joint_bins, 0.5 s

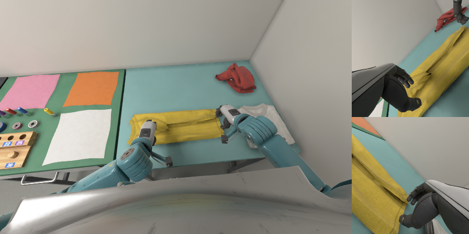R joints -9 33 -15 132 3 -65 31, 386 -237 49, 15 0 -99, 99 6 15, 39, tips 15 20 124, 21 74 125, 4 74 125. L joints 13 25 -63 129 -27 -86 60, 345 65 55, 22 -1 -98, -97 7 -22, 39, tips 15 -20 124, 21 -74 125, 4 -74 125. Torso joints 339. Base. Head -6 60. Camera 123 -7 578, 50 -5 -87, -10 -99 0

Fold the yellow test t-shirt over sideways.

146 171 130 132 204 131 90 106 128 128 128 128 128 128 128 128 128 172 124 143 121 213 131 76 107 128 128 128 128 128 128 128 128 128 128 128 128 128 128 128
